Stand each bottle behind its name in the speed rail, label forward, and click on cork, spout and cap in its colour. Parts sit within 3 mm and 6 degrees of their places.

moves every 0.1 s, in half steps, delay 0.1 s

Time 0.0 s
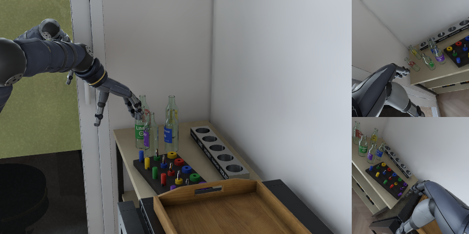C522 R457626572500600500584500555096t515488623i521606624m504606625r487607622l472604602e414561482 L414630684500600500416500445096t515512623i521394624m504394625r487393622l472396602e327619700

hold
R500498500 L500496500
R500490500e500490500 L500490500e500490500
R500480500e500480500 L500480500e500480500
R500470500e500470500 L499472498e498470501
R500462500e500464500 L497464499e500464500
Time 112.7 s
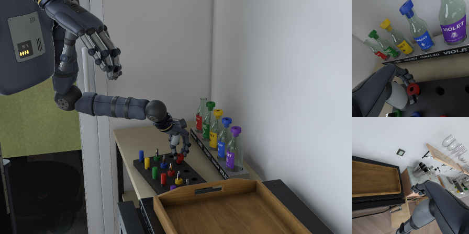C522 R458563479500600500593500464096t515488623i521606624m504606625r487607622l472604602e360499461 L503689647500600500435500424025t515474624i524435625m506433625r490459558l479459553e407635646

L524432568
L530438581500494500500
L532444586500494500500
L531450589501494502500
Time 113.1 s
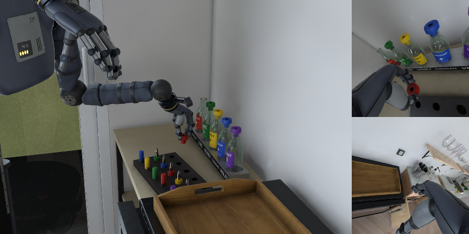C522 R457563479500600500593500464096t515488623i521606624m504606625r487607622l472604602e360498461 L507674660501600500438500421025t515474624i524435625m506433625r490458556l478458551e412633653

L530450587501494502500e538478546
L530450587500494500500e538476546
L533448588499494498500e539474542
L531450589500494500500e540472538
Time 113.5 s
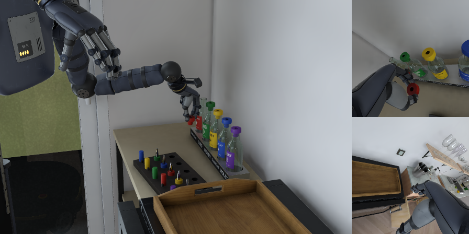C522 R457563479500600500593500464096t515488623i521606624m504606625r487607622l472604602e360499461 L514663678500600500442500419025t515474624i524435625m506433625r490458556l478458551e420629662

L531450589502494499500e541470537
L530450587502492499500e543468536
L532450584
L529456583500494500500
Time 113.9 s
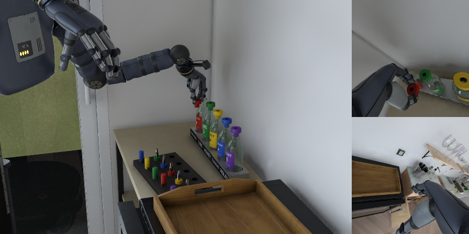C522 R457563479500600500593500464096t515488623i521606624m504606625r487607622l472604602e360499461 L521653697500600500446500416025t515474624i524435625m506433625r490458556l478458551e428622670

L527468575500494500500
L520488555
L511506532502498499500
L503510516
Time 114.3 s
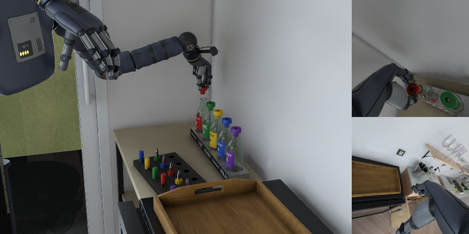C522 R458563479500600500593500464096t515488623i521606624m504606625r487607622l472604602e360499461 L527646712500600499449499414025t515474624i524435625m506433625r490458556l478458551e436616675

L501504504
hold
hold
hold
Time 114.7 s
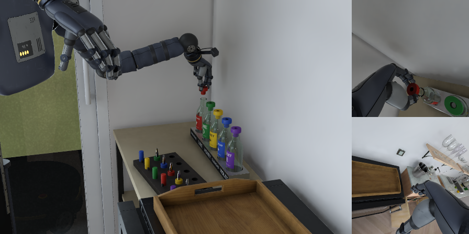C522 R457563479500600500593500464096t515488623i521606624m504606625r487607622l472604602e360499461 L527648714500600500449500414025t515474624i524435625m506433625r490458556l478458551e437615676

hold
L501508497
L503516497
L503518497
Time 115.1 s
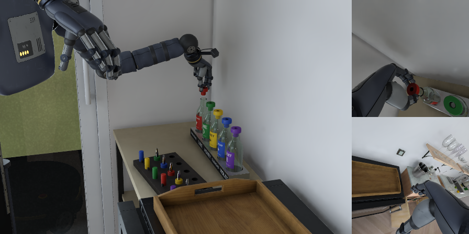C522 R458563479500600500593500464096t515488623i521606624m504606625r487607622l472604602e360499461 L527649714500600500449500414025t515474624i524435625m506433625r490458556l478458551e437615675

L502516499i496521492r500499500
L500516500
L500514500
L500518500
